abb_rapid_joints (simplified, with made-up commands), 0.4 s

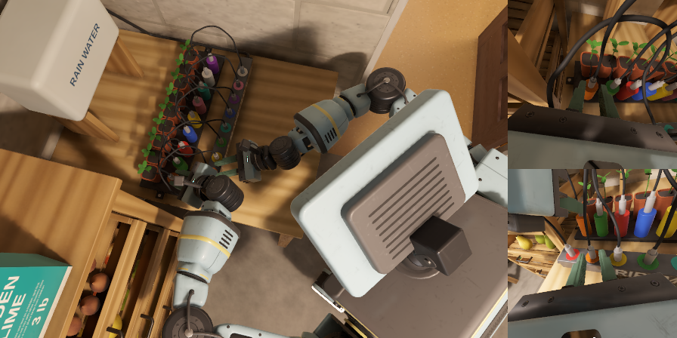R joints 114 18 -95 96 -151 35 62, 611 109 61, 60 68 -42, 75 -67 0, 24. L joints 140 34 -115 103 -133 74 99, 669 213 103, 76 25 -59, 31 -95 0, 24. Torso joints 352. Base. Camera 320 202 1030, 22 -16 -96, -73 -68 -5
T_ROB_R: MoveAbsJ [114.5,18.0,-94.6,96.4,-150.8,34.9,62.3], v10, fine, tool0;
T_ROB_R: g_MoveTo 24.3;
T_ROB_L: MoveAbsJ [140.4,33.6,-114.8,103.2,-133.0,74.3,99.1], v10, fine, tool0;
T_ROB_L: g_MoveTo 24.3;
Set_torso [351.7];
Set_base [0.0,0.0,0.0];

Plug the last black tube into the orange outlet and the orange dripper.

T_ROB_R: MoveAbsJ [122.3,27.1,-97.2,109.3,-139.8,39.6,60.3], v200, fine, tool0;
T_ROB_L: MoveAbsJ [148.9,37.1,-109.9,117.3,-119.6,84.2,100.0], v300, fine, tool0;
Set_torso [353.5];
